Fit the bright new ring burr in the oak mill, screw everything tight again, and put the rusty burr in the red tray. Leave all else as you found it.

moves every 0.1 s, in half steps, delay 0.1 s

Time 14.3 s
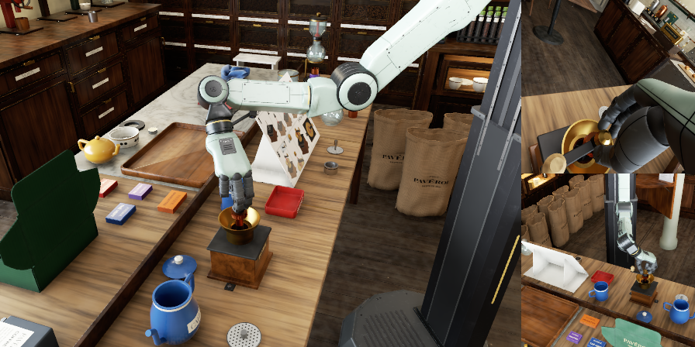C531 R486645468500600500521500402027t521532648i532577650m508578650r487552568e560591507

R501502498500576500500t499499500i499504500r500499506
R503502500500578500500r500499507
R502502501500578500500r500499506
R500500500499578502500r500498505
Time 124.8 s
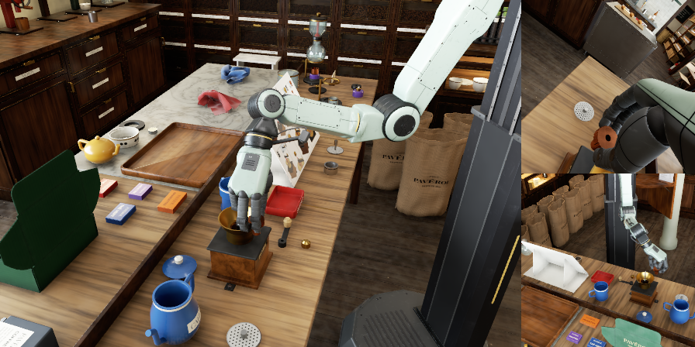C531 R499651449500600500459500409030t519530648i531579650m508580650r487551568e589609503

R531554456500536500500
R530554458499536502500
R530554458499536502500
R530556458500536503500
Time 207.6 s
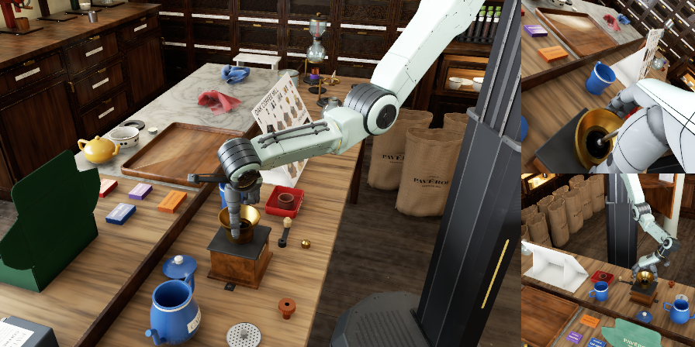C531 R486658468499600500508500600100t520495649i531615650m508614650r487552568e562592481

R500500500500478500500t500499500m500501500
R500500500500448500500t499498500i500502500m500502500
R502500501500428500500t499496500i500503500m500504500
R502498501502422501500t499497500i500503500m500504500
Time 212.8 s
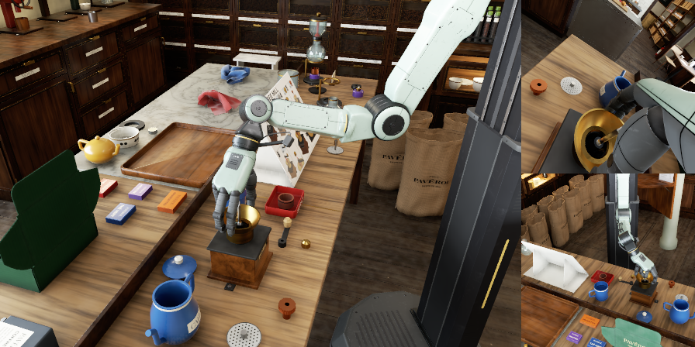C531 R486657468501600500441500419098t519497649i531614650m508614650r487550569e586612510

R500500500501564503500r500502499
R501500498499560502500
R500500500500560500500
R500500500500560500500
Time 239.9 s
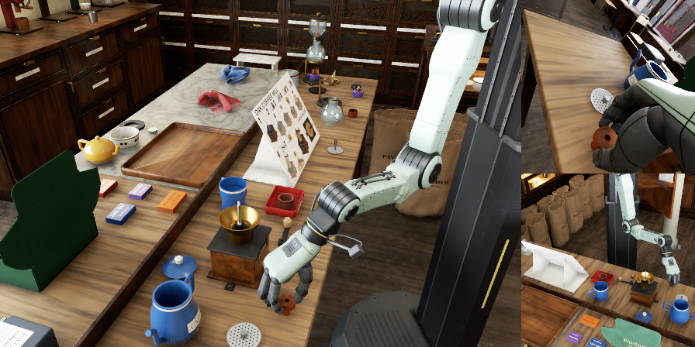C531 R514686426499600500408500462031t519530649i532579650m508580649r487549571e603640499

R502498501r500501497
R502490501e502492501
R500476500i498490497r500502498e500478500
R500462500e500464500
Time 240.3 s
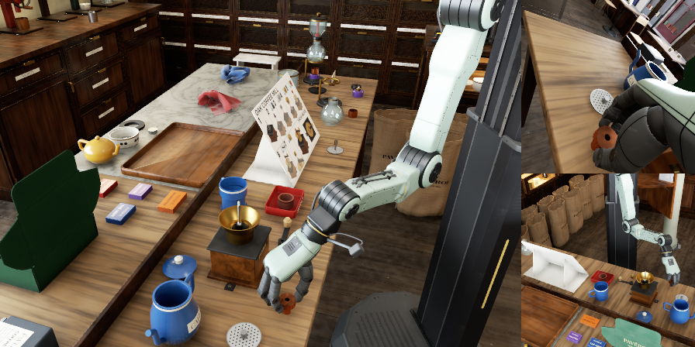C531 R514683426499600500408499462031t519530649i531580650m508580650r487551567e604638499

R500450500e498458499
R500448500e498458499
R500452500e498460499
R500460500e500460500
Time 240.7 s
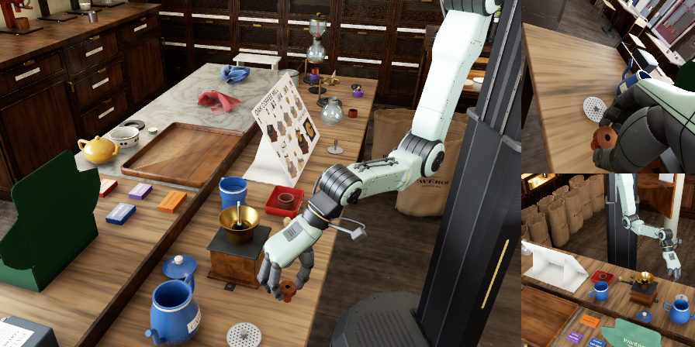C531 R514673426499600500408500462031t519530649i531580650m508580650r487552567e603629499

R500462500e500460500
R500462500e500460500
R500460500e500460500
R500464500e502460501
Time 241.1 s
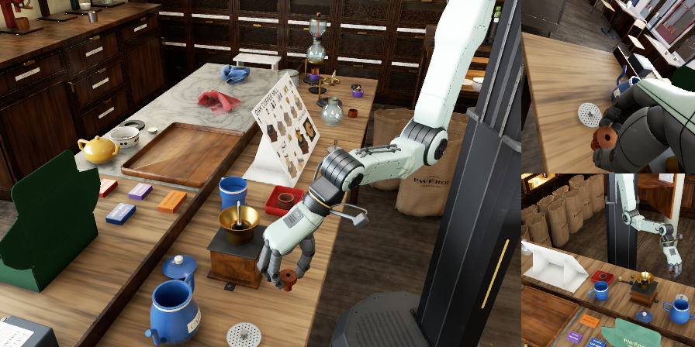C531 R514664426499600500408500462031t519530649i531580650m508580650r487552567e603620499

R500474500e502462501
hold
hold
hold
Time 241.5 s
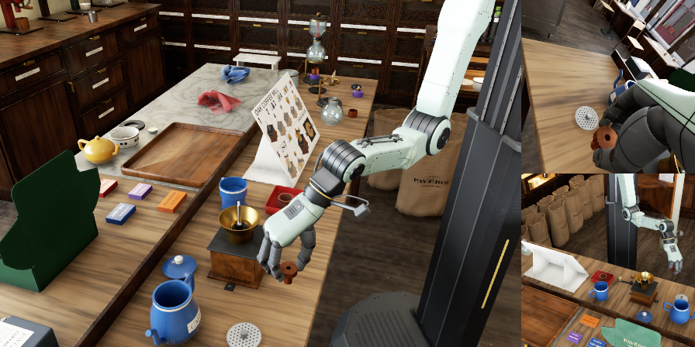C531 R515662426500600500408500462031t519530649i531580650m508580650r487552567e604616499

hold
hold
R492488514500494500500
R482478527500486500500
R477472536500476500500
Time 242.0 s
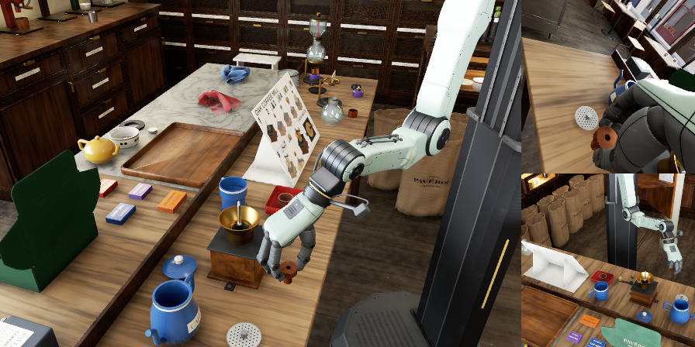C531 R513660428499600500409499459031t519530649i531580650m508580650r487552567e603616500

R477472537500468500500
R475472536500464500500
R476470535500464500500
R476470535500464500500
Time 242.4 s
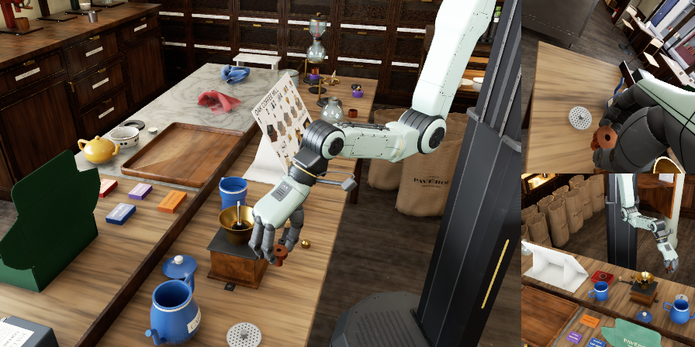C531 R508654435499600500421499438031t519530649i531580650m508580650r487552567e600615503

R475470536500464500500
R477470537500464500500
R476470537501464498500
R476472535501466498500
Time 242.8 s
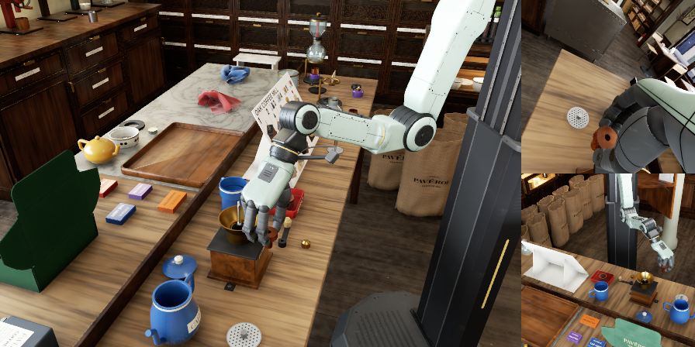C531 R503647443499600500442499419031t519530649i531580650m508580650r487552567e592614504

R476472535501466498500
R476474535500464500500
R475472536500464500500
R477472537501464498500
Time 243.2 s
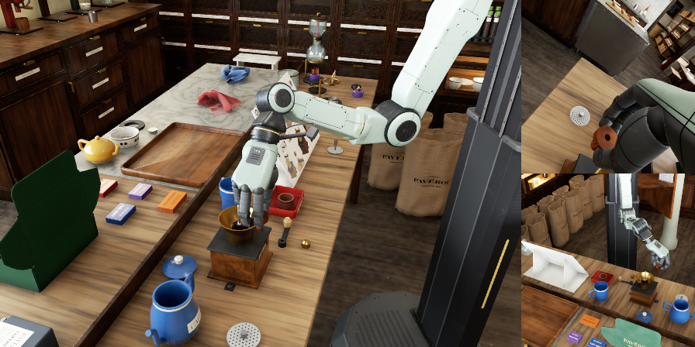C531 R498642451499600499466499406031t519530649i531580650m508580650r487552567e581610505

R477472537503464499500
R475474536502464501500
R474476538500466500500
R476478539501466498500
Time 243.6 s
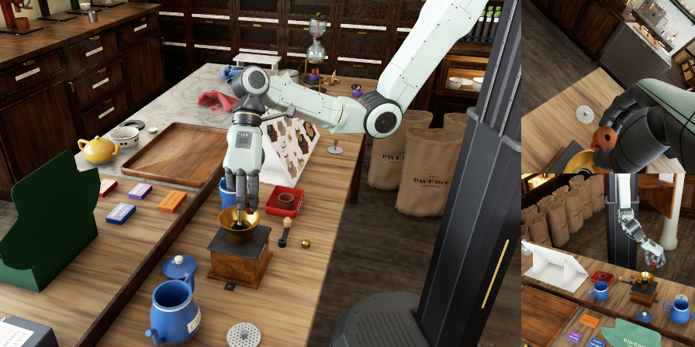C531 R492636459499600500493500400031t519530649i531580650m508580650r487552567e569604506

R476480539501466498500
R477492533501468498500
R483502525500474500500
R492504514500486500500
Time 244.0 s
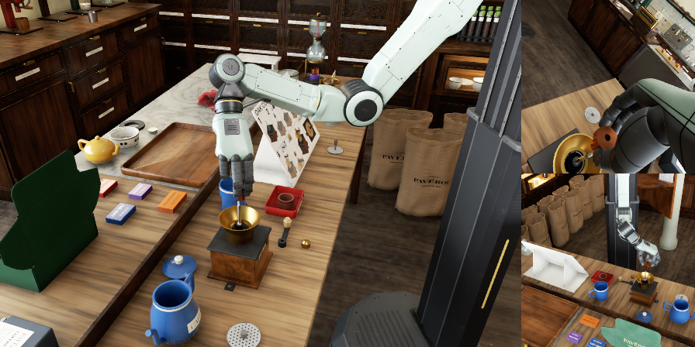C531 R487633467500600500518500402031t519530649i531580650m508580650r487552567e559597508

hold
hold
hold
hold
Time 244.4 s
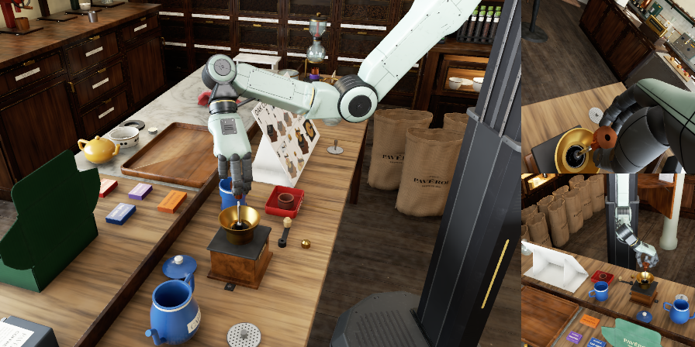C531 R487633468500600499521500402031t519530649i531580650m508580650r487552567e558596508

R498508499
R500516500
R502518501
R500518500502498501500
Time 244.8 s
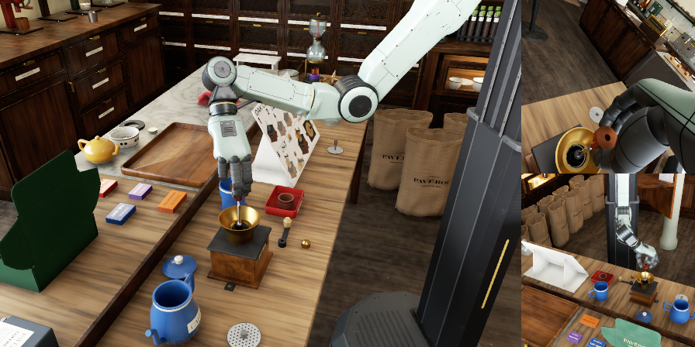C531 R486636468500600500521500402031t519530649i531580650m508580650r487552567e558597508

R500526500502486501500
R500534500500474500500
R500538500500466500500
R500538500500464500500
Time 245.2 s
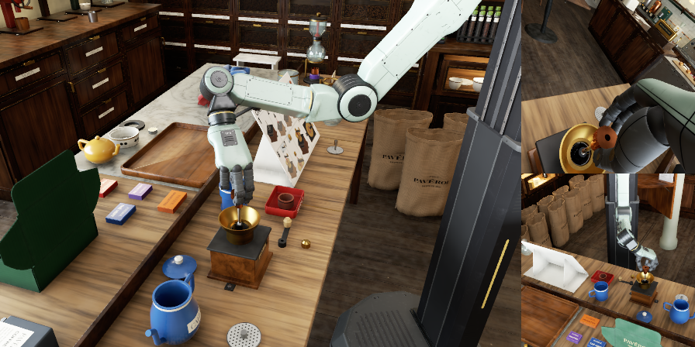C531 R486642468499600500534500406031t519530649i531580650m508580650r487552567e555594507

R499536502500464500500
R499534502500466500500
R500528500500480500500
R500520500
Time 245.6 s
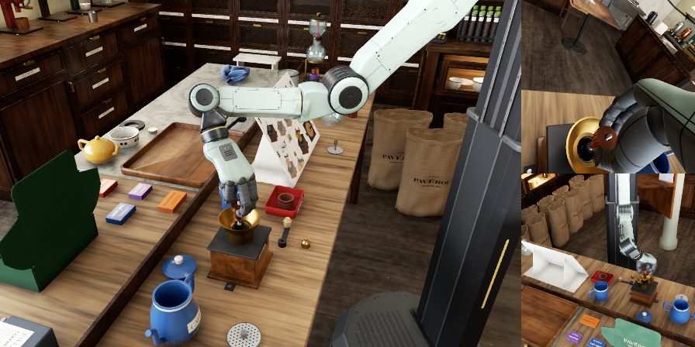C531 R486651468500600500558500418031t519530649i531580650m508580650r487552567e549588504

hold
R500502500
hold
hold
R499498502502532501500
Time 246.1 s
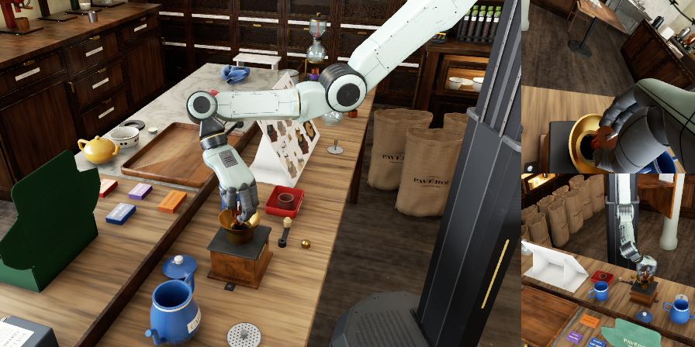C531 R486653468500600500558500418031t519530649i531580650m508580650r487552567e549588504

R499498502502566501500
R501498503499580502500t502515497i499488497
R501498503499584502500
R500500500499584502500
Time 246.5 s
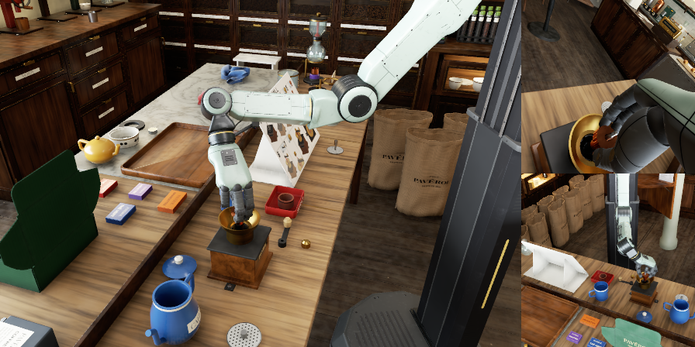C531 R486653468500600500514500401031t519530649i531580650m508580650r487552567e564601509

R500500500499584502500
R502498501499580502500
R502498501499576502500
R499500502500572500500
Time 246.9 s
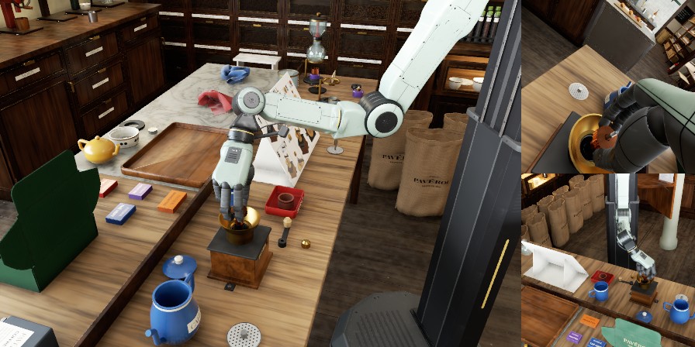C531 R486653468500600500448500415031t519530649i532579650m508580650r487552567e582610510

R500498500500568500500
R502498501501566503500
R502500501501564503500
R500498500500562500500
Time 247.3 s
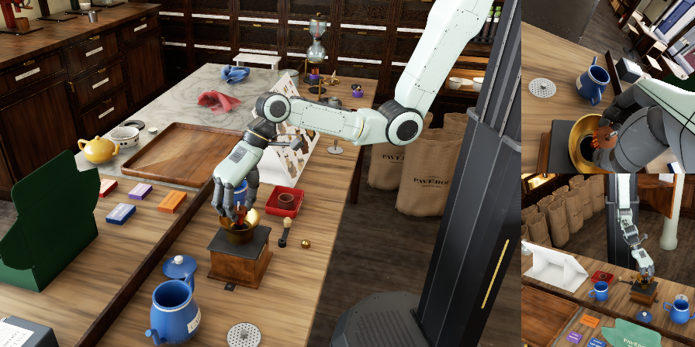C531 R486653468499600500416499446031t519530649i532579650m508580649r487552567e592614508

R500498500500562500500
R500500500500562500500
R500498500500562500500
R500498500500564500500
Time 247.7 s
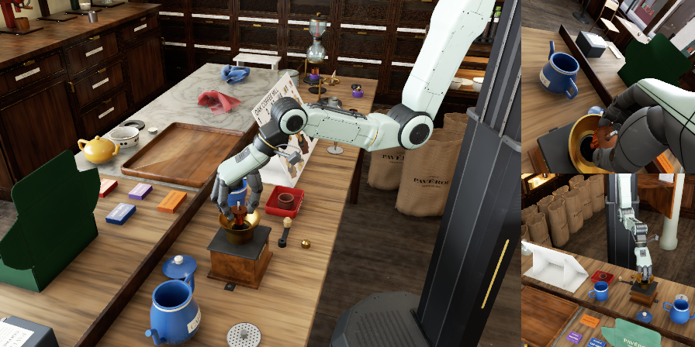C531 R486653468500600499400499496031t519530649i532579650m508580649r487552567e595614505

R500500500502566501500
R500498500500568500500t503516496m500495499
R500498500500572500500
R500500500501574498500
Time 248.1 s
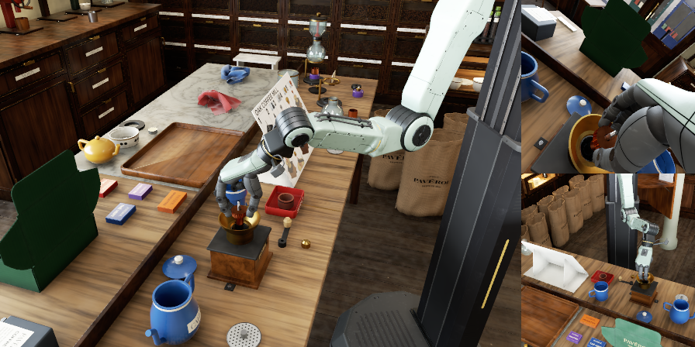C531 R486653468499600499409499540031t519530649i532579650m508580650r487552567e590612499

R500500500501578498500
R498500499500580500500
R498500499500580500500
R498498499499582497500
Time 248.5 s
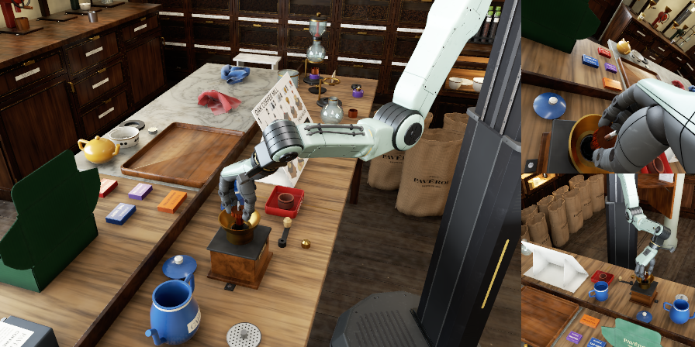C531 R486653468498600500454499589031t519529649i532579650m508580650r487552567e578605489

R500498500499566497500
R500498500499532497500
hold
R500498500498502499500
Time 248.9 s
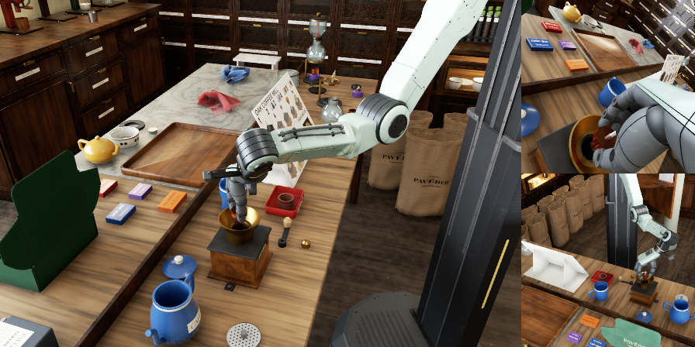C531 R486653468499600500482499598031t518529649i532579650m508580650r487552567e570599484

hold
hold
R498498499500498500500t502509498i498494498m500497499
Rt500501500i500499500m500499500
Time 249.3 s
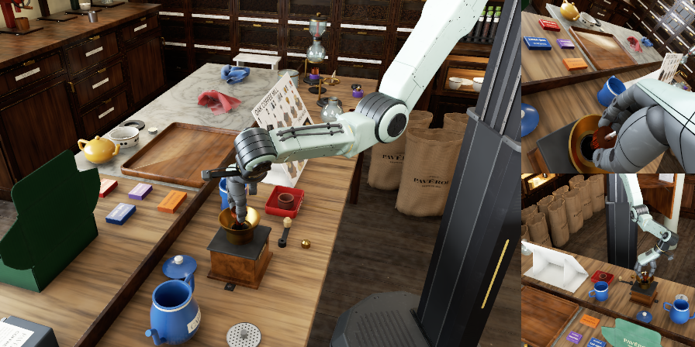C531 R486653468499600500483500599031t519529649i532579650m508580650r487552567e570599484

Rt500499500i500501500m500501500
R500500500498492499500
R500500500498464499500t500499500i500501500m500501500
R500502500500436500500i500501500m500501500
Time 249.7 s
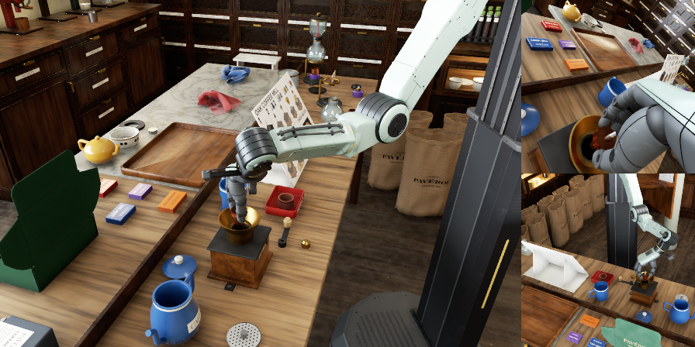C531 R486652468500600500476500597034t519527649i532580650m508582650r487552567e572601486

R503500499502420501500t500496500i500504500m500504500
R503500499502416501500t501494499i500508499m500508499r500498505
R502500501500418500500t501495500i499507500m500506500r500496508
R501502503499420502500t501499500i499504500m500503500r500497509
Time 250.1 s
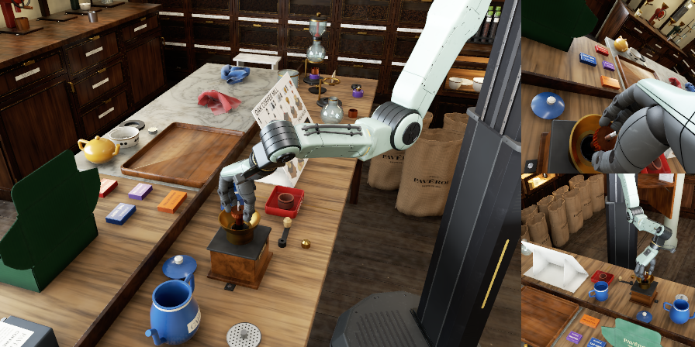C531 R486652468500600501426500567044t519523649i532586650m508587650r487551569e586610495

R499502502499424502500t500502500r500499507
R500500500499430502500r500500505
R502500501499432502500
R502502501498434499500
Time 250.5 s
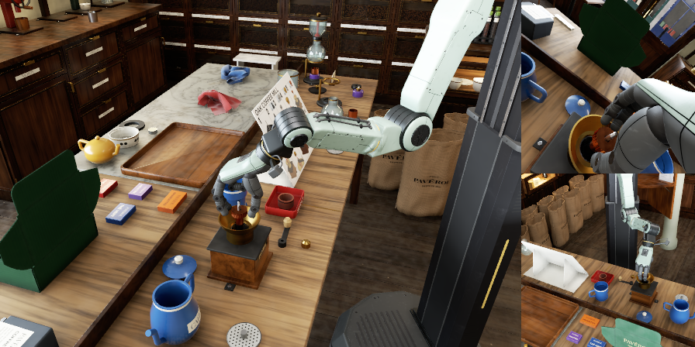C531 R486652468499600501401499511046t519524648i531588650m508589650r487549579e594614503

R500502500498436499500r500500501
R499500502500438500500
R499502502500438500500
R500500500498438499500
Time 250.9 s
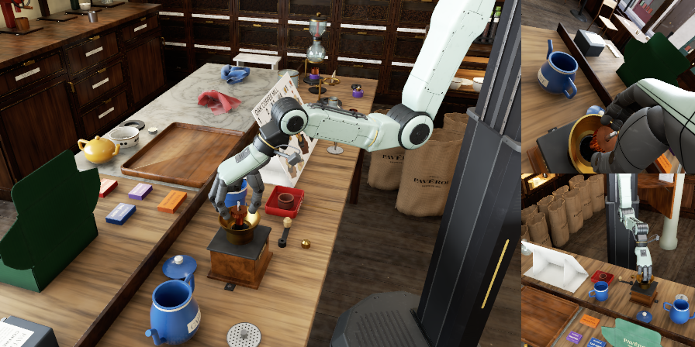C531 R486652468499600501405500469045t519524648i531588650m508589650r487549580e593614507

R500500500498436499500
R500500500498434499500
R500502500498434499500
R500500500498432499500
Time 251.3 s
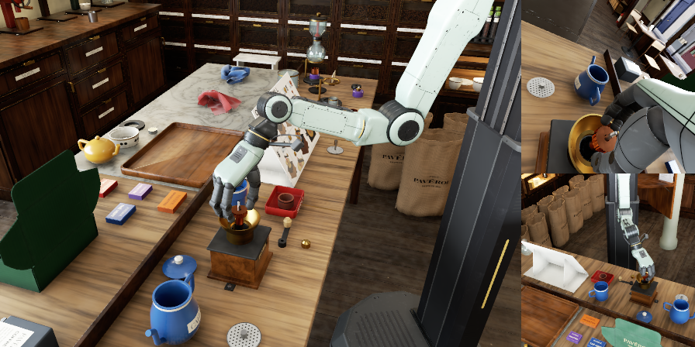C531 R486652468499600500431500428045t519524648i531588650m508589650r487549580e586612509

R500500500501428498500
R499500502501424498500
R499500502501420498500
R500500500501418498500
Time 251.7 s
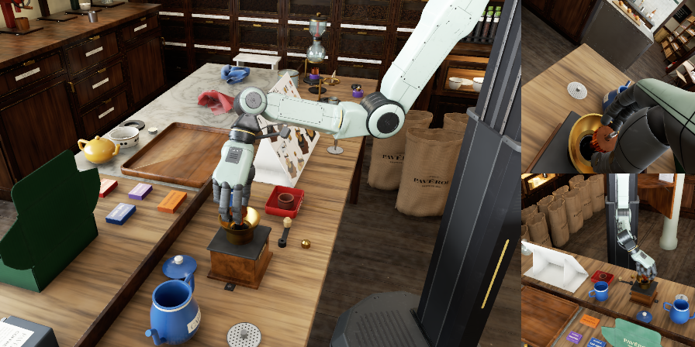C531 R486653468498600500487500401045t519524648i531588650m508588650r487549580e570605510

R500498500501416498500
R500498500501418498500
R500498500501420498500
R501498498501442498500
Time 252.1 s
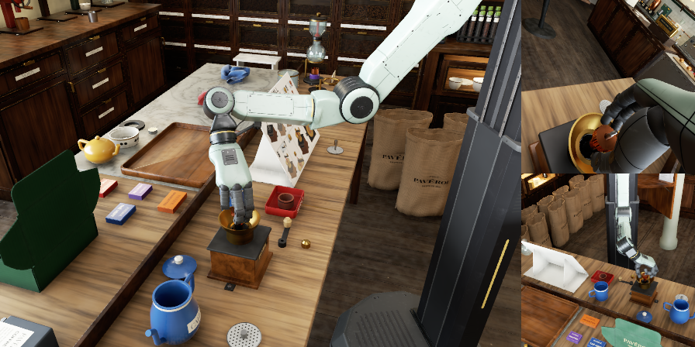C531 R486653468498600500541500409045t519524648i531588650m508588650r487549580e553591506

R501498498501474498500
hold
hold
Ri500499500m500499500
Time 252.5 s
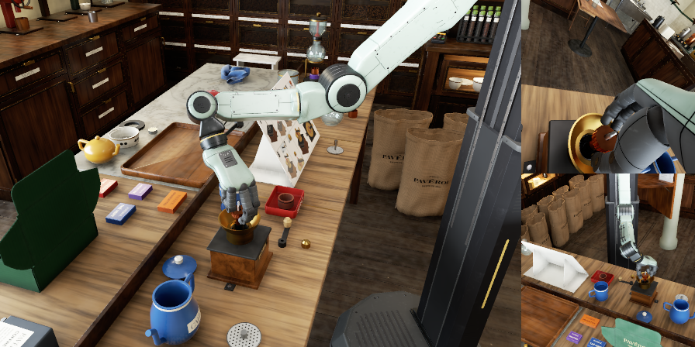C531 R486652468499600500558500418045t519524648i531588650m508588650r487549580e549588504

Rt500503500i500495500m500496500
Rt500504500i500494500m500495500
R500500500500502500500t500504500i500494500m500495500
Rt500504500i500494500m500495500
